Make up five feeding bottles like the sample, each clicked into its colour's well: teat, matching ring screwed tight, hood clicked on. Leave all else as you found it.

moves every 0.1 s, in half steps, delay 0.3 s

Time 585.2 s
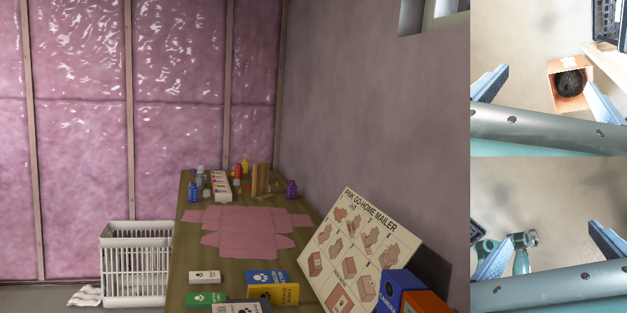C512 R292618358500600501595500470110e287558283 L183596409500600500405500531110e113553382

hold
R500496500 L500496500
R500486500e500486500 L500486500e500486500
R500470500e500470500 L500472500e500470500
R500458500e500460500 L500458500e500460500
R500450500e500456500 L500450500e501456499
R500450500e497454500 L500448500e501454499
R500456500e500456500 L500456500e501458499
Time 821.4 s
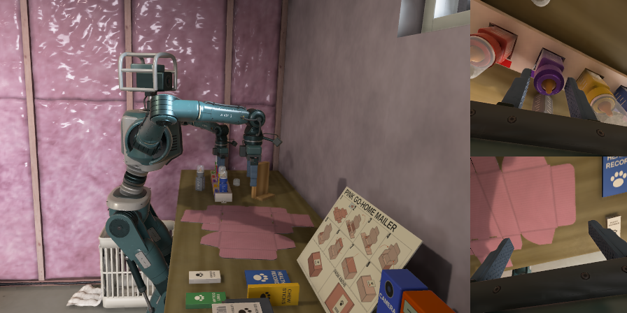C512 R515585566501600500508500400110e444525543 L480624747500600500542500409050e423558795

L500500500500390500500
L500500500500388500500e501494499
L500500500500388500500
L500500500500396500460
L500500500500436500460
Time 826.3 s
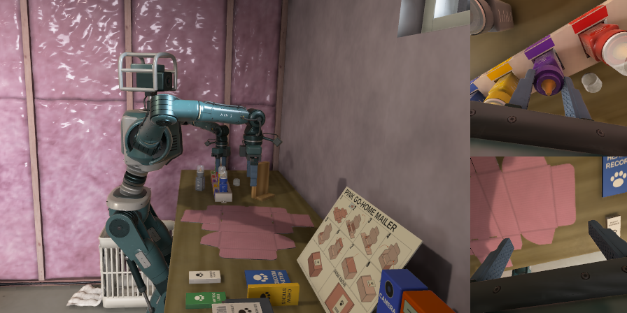C512 R515585566501600500508500400110e444525543 L480625747500600500558500581039e424557795

L500500500500494500500
L500500500500456500500
L500500500499416499500
L500500500499400499500
L500500500500398500500
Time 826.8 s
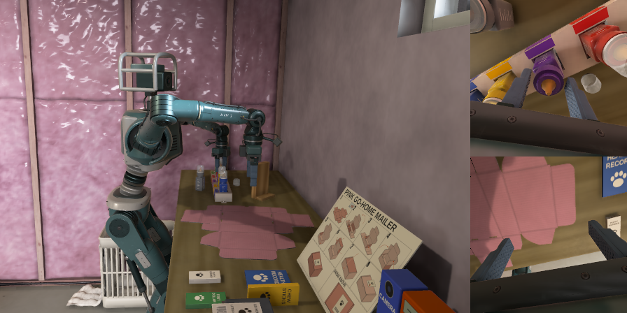C512 R515586566501600500508500400110e444525543 L480625747500600500553500585050e424557795

L500500500500398500500e501492499
L500500500500398500500
L500500500500396500500
L500500500500396500500
L500500500500396500500
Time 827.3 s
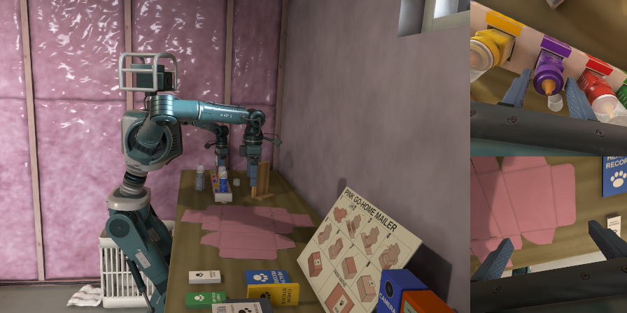C512 R515586566501600500508500400110e444525543 L480625747500600500462500592050e424557795

L500500500499398499500
L500500500499398499500
L500500500500404500500e500496500
L500500500500440500500
L500500500500480500500
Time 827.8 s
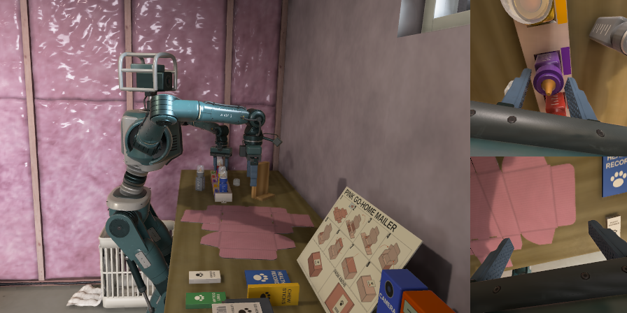C512 R515586566501600500508500400110e444525543 L480625747500600500402500519050e423558795

L500500500
L500500500500500500460
L500500500500500500460
L500500500500500500460
L500500500500500500490
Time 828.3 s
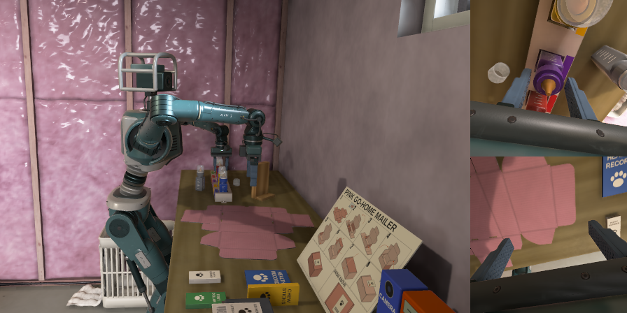C512 R515585566501600500508500400110e444525543 L480625747500600500402500482049e424557795

L500500500500500500490
L500500500500502500490
hold
L500500500500500500500
hold
hold
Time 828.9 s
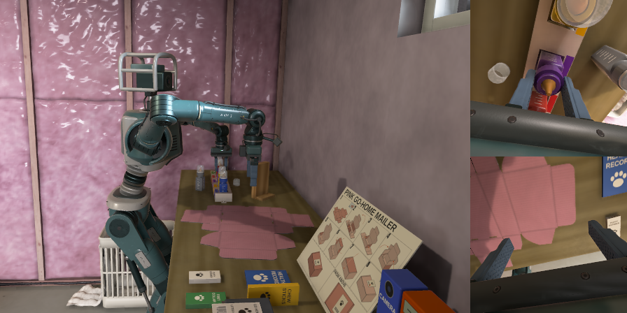C512 R515585566501600500508500400110e444525543 L480625747500600500402500483039e424557795

hold
L500500500500538500500
L500500500500576500500
L500500500500588500500
L500500500500590500500
L500500500500590500500e501496499
L500500500500590500500
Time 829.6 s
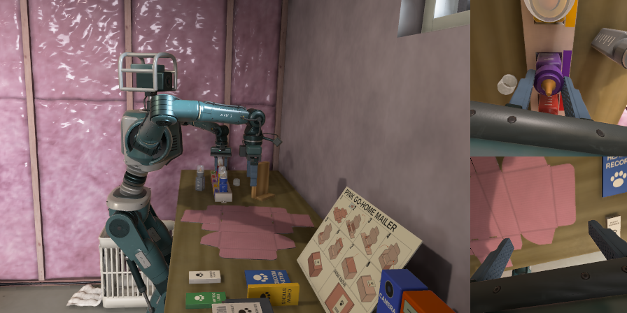C512 R515585566501600500508500400110e444525543 L480625747500600500402500519039e424558795

L500500500500590500500
L500500500500586500500
L500500500500574500500
L500500500500558500500
L500500500501536501500
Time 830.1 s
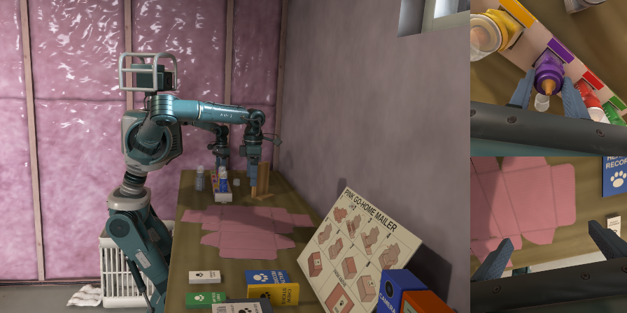C512 R515586566501600500508500400110e444525543 L480625747500600500451501587039e423558795

hold
hold
L500500500500508500519
hold
hold
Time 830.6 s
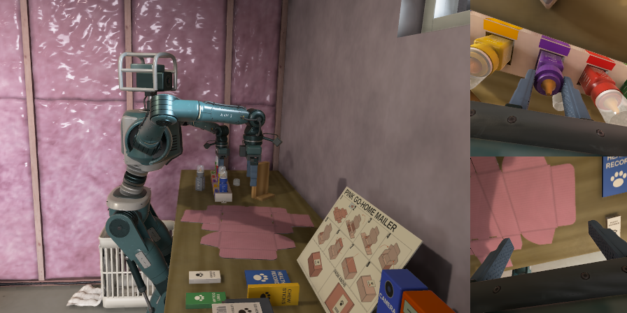C512 R515586566501600500508500400110e444525543 L480625747500600499481501598038e423558795

hold
hold
hold
L500478500
L501454501500498500496e496482499
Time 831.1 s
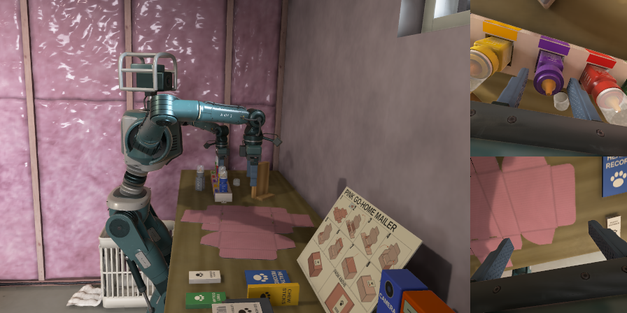C512 R515586566501600500508500400110e444525543 L481625747500600499484501599057e423558795

L512442511500486500500e499480499
L530446524500472500500
L552482541499452501500
L569520555500436500500
L575540560500430500500
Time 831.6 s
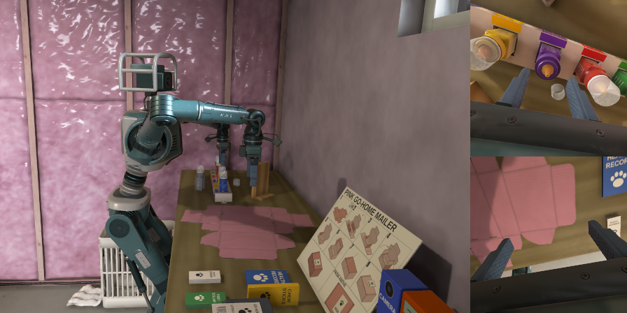C512 R515585566501600500508500400110e444525543 L483615749501600500477500597053e423556795

L569548557500434500500
L549566541500454500500
L528582523501474499500
L510572509
L503552503501498499500e512504495
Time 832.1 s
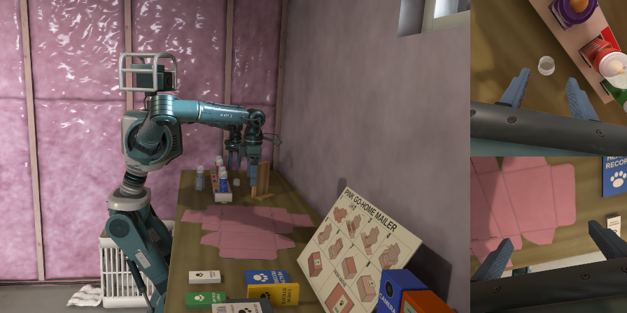C512 R515585566501600500508500400110e444525543 L501622763500600499427500569053e431555793

L500526500e508498497
Le500500500
L497502500
hold
L500502500
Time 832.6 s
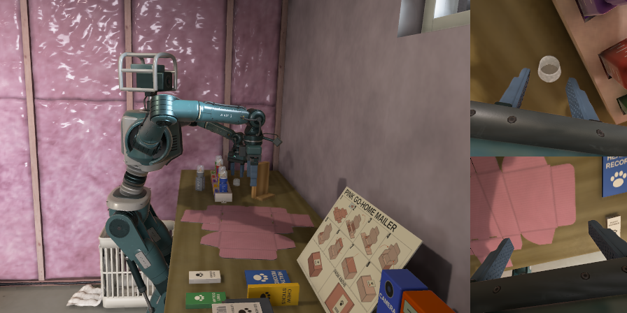C512 R515585566501600500507500400110e444525543 L503636765500600500422500563053e436558791

L500516500
L499530501
L500538503
L501540501
L500532500
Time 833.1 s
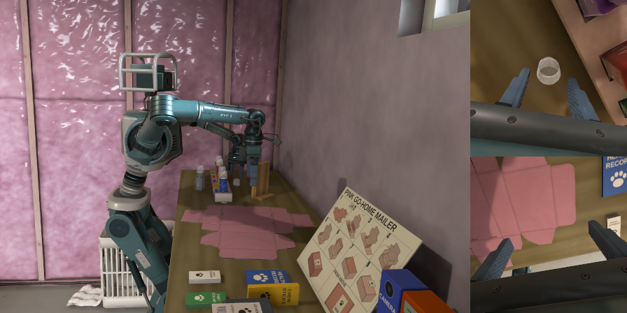C512 R515586566501600500508500400110e444525543 L503639765500600500422501563053e436558791

L500520500
L500510500
hold
hold
L500498500500500500478
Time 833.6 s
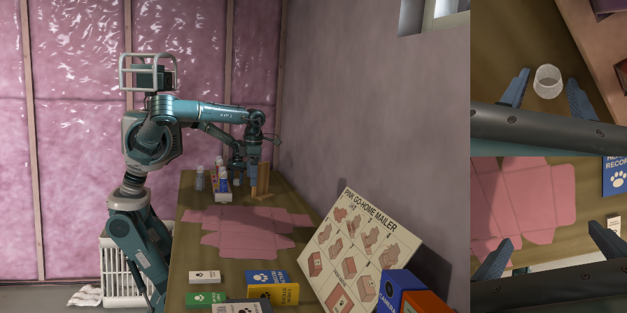C512 R515585566501600500508500400110e444525543 L503647765500600500422500563053e438561790

hold
hold
hold
hold
hold
L500500500500500500493
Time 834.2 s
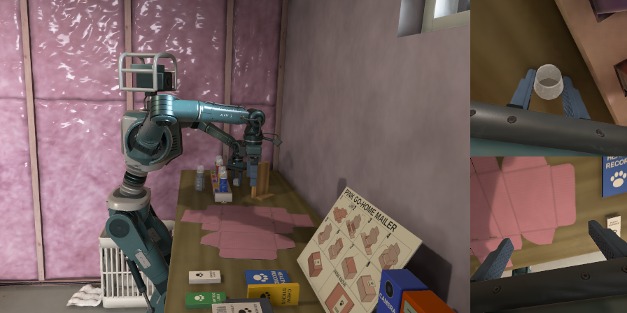C512 R515585566501600500508500400110e444525543 L503647765500600500422500563037e438561790

L500500500500500500504
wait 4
L500474500
L500442500
L497412497
L493394493501500501500
L478392480504500498500
L460402464507500495500e465472509
L441420449510500492500e462482509
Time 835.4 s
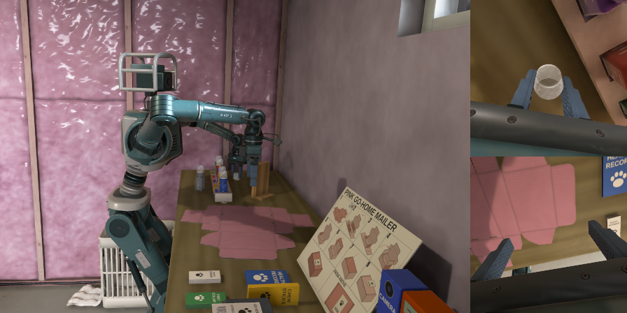C512 R515585566501600500508500400110e444525543 L503635765501600500422501563036e435558792

L426444439514500491500e466494507
L423476436514500491500
L430504440511500491500
L457530464507500495500
L484544488
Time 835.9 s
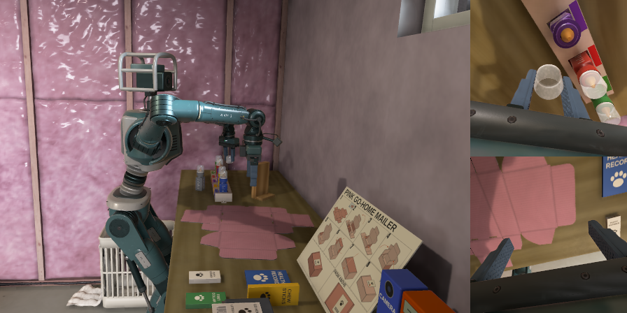C512 R515586566501600500508500400110e444525543 L490611754507599508423500563036e425553794

L499534499
hold
hold
hold
L500502500
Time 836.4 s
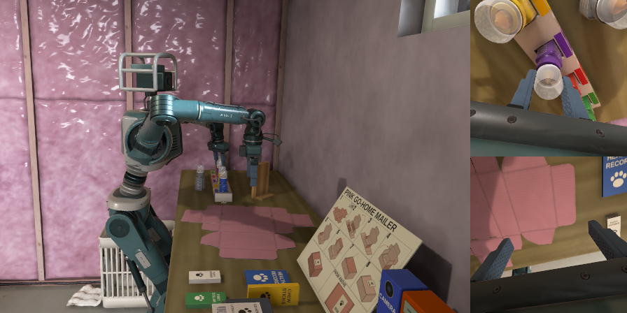C512 R515586566501600500508500400110e444525543 L480617746511598514423500563036e424555795

L500504500
L500506500500502500500
L501506501
L503504506
L505502507499500501500
L503502506488500511500
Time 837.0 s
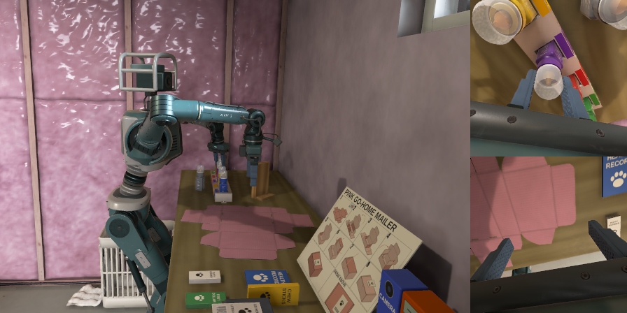C512 R515585566501600500508500400110e444525543 L480618746511598513423500564036e424556795

L504504504480500517500
L501510501482498514500
L499514501490498508500
L497516500
L496520502
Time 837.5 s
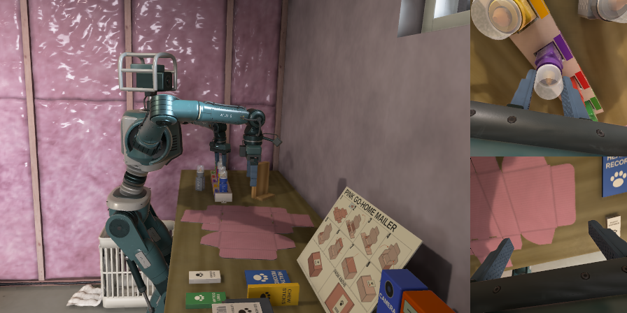C512 R515586566501600500508500400110e444525543 L481619747504600505423500564036e423556795

L497522503500500503500
hold
hold
L499512501
L500504500500500500517
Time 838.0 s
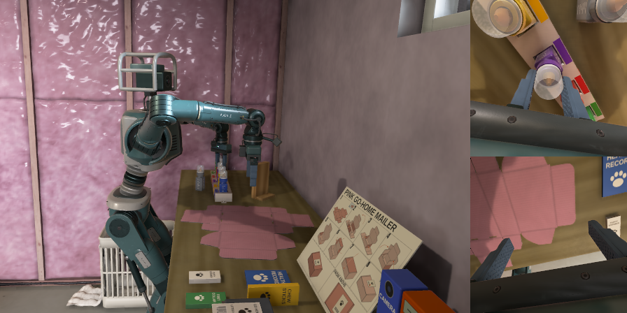C512 R515586566501600500508500400110e444525543 L481619747500600500423500564036e423557795

L500502500
hold
hold
L501498499
hold
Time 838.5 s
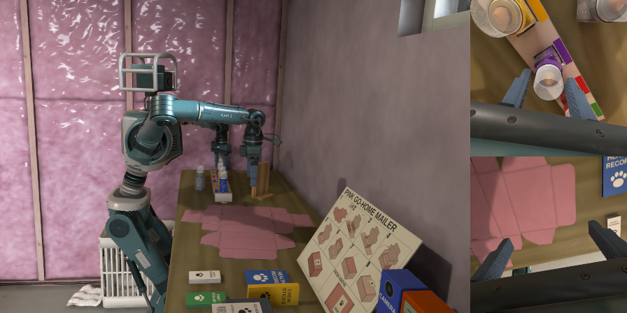C512 R515586566501600500508500400110e444525543 L481620747500600500423500564053e423557795

hold
hold
L500480500
L500458500
L500440500
L500432500e499480499
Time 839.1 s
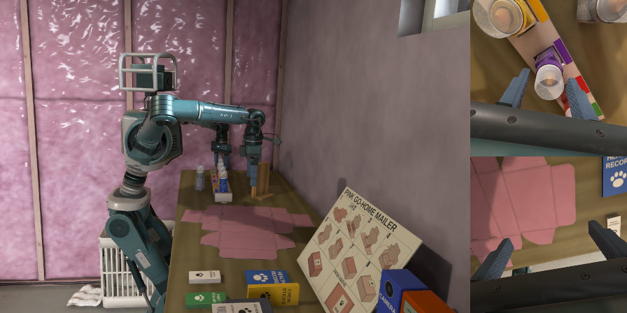C512 R515585566501600500508500400110e444525543 L481620747500600500423500564053e423557795

L500438500e499478499
L499452499
L499476499
L500494500
hold
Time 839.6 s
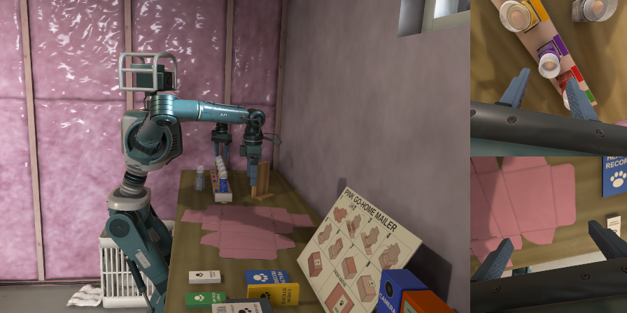C512 R515585566501600500508500400110e444525543 L481604747501600500423500563053e422553795

L500500500
hold
hold
hold
hold
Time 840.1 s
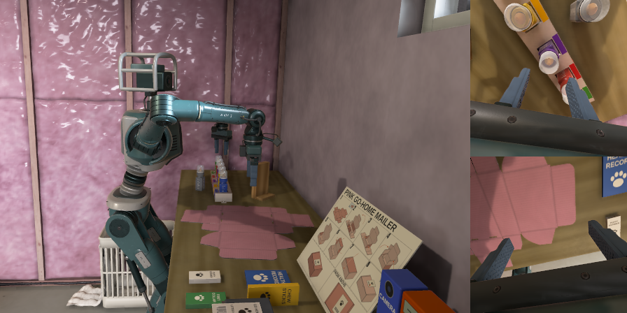C512 R515585566501600500508500400110e444525543 L481601747500600500423500563053e423552795

hold
hold
hold
hold
hold
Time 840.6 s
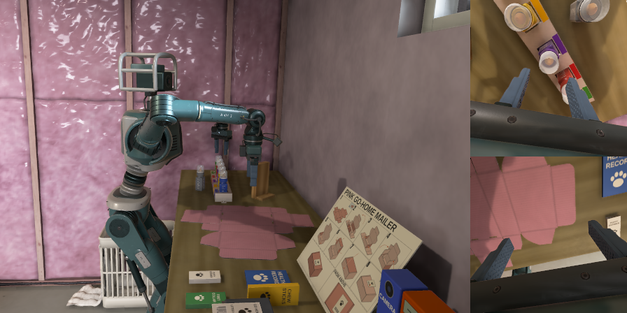C512 R515585566501600500508500400110e444525543 L481601747500600500423500563053e423552795

done
